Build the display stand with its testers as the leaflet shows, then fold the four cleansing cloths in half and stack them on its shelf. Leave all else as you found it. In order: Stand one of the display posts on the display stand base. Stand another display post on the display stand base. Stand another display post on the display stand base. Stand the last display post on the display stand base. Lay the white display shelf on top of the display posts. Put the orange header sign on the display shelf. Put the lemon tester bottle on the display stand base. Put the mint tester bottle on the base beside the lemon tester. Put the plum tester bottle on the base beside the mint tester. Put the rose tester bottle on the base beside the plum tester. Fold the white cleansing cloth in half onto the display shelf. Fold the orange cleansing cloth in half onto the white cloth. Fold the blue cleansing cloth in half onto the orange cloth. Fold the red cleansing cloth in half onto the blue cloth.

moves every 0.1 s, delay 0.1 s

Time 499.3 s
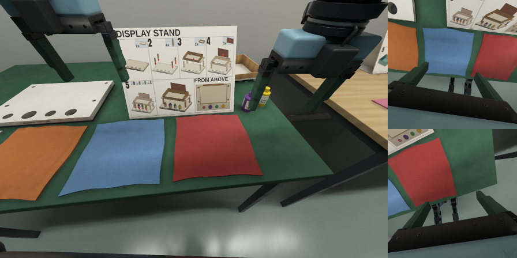C548 R546543304500600500600500498110e613508271 L450533316500600500600500499110e391502272

hold
R500498500 L500498500
R500494500e499505505 L500494500e500504505
R500488499e498506508 L500488499e501504508
R500483500e498501507 L500483500e501498507
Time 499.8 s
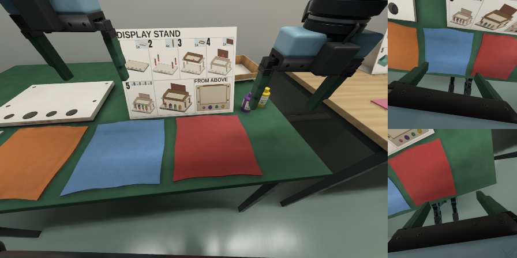C548 R546543305500600500600500498110e613511273 L450533316501600500600499499110e391505274

R500479500e497495505 L500478500501500500500e503493505
R500475500501500500500e495492505 L500474499e505491505
R500477500e495491504 L500477500e505490504
R500479500e496489502 L500480500e504488503
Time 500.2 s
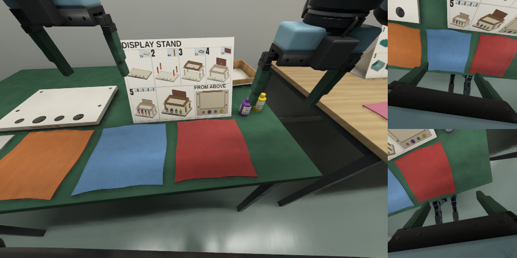C548 R546541307500600501600500498110e611516277 L450531319501600500600499499110e393509278

R500482500e497489501 L500482500e503488502
R500482500e497488501 L500482500e503487501
R500483500e497488501 L500482500e502485500
R500481500e497486501 L500481500e502482499
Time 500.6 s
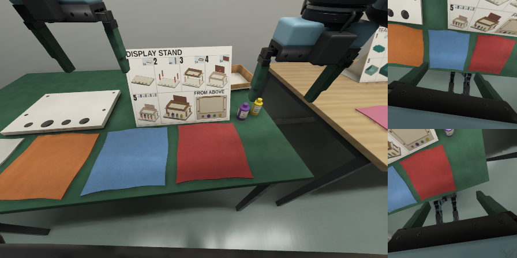C548 R547541309500600501600500498110e610519280 L450531321501600500600499499110e394511281

R500478500e497484501 L500478500e502479498
R500478499e497483500 L500477500e502478497
R500479500e498483499 L500479500e502479497
R500481500e498483498 L500481500e501481497
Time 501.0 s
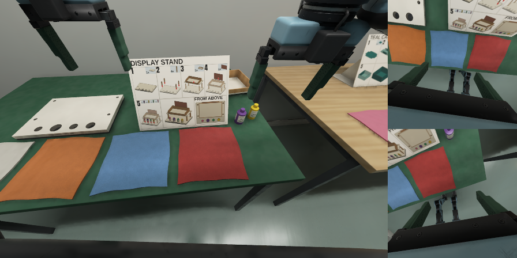C548 R547540311500600501600500498110e609521282 L451530323501600500600499499110e395511282

R500482500e499482498 L500482500e501482498
R500479500e498479497 L500479499501500500500e501479497
R500478500e498479497 L500479499e501479497
R500480499e499480496 L500480500e502480497
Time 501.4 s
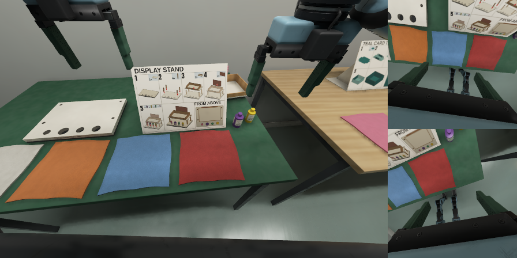C548 R547541315500600501600500498110e608522284 L451531326501600501600499499110e395512284

R500483500e499482496 L500482501e502481497
R500482500e498482496 L500482500e503481498
R500481500e498481496 L500481500e503481497
R500484500e498483496 L500484500e503482497
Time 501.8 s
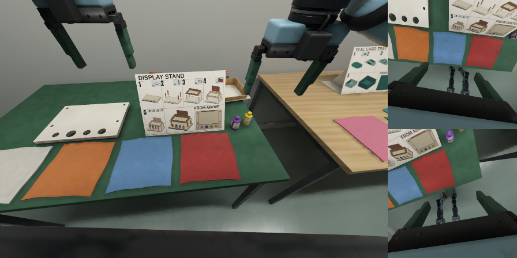C548 R547542318500600501600500498110e608523286 L451532330501600501600499499110e396513287

R500489501e498485496 L500489501499500500500e502485497
R500493501e499488495 L500494502e501487497
R500499502499500500500e500494497 L500499502499500500500
L500502501
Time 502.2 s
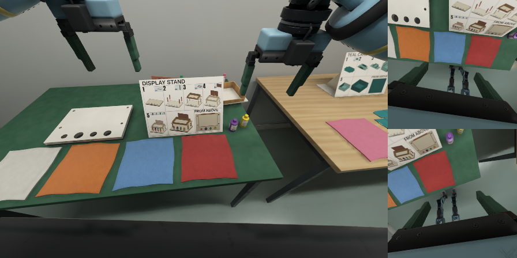C547 R547548324500600501600500498110e607527289 L451538335501600500600499499110e397517291

hold
R500495499
hold
hold
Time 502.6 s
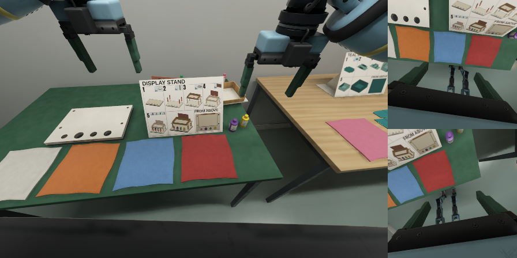C548 R547547323500600500600500498110e607526289 L451537335501600499600499499110e397517291

B503502499
B507507496
B513512493
B518517491
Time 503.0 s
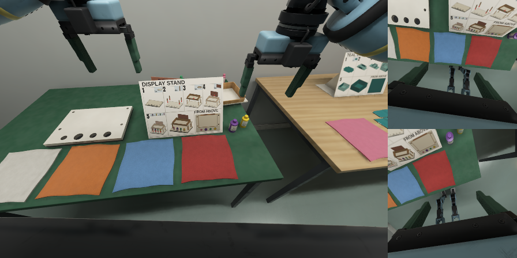C547 R547547323500600500600500498110e607526290 L451537335500600500600500499110e397517291

B523521489
B528524486
B532527484
B534531482
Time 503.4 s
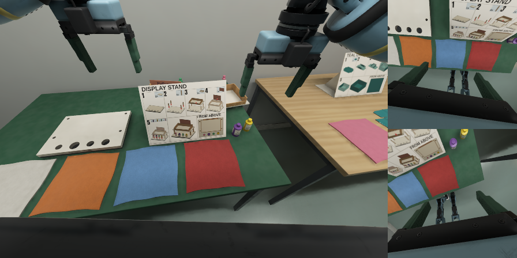C547 R547547323500600500600500498110e607526289 L451537335500600500600500499110e397517291

B537534481
B540535480
B542536479
B542537479
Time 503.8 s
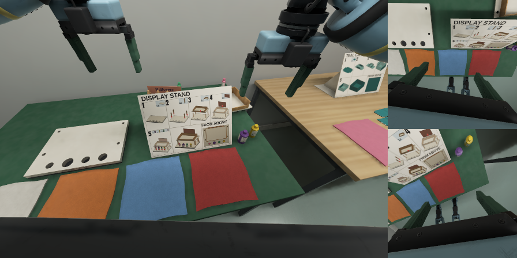C547 R547547323500600500600500498110e607526289 L451537335501600500600499499110e397517291

B542537479
B541536479
B540535480
B537533481
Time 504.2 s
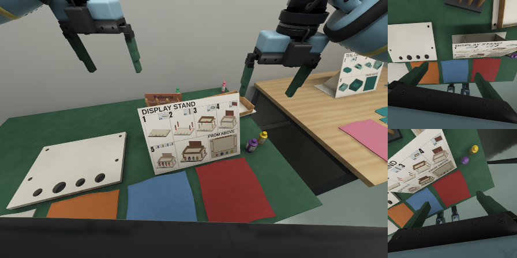C548 R547547323500600500600500498110e608526289 L451537335501600499600499499110e398516290

B534531482
B531528484
B528524486
B523520489
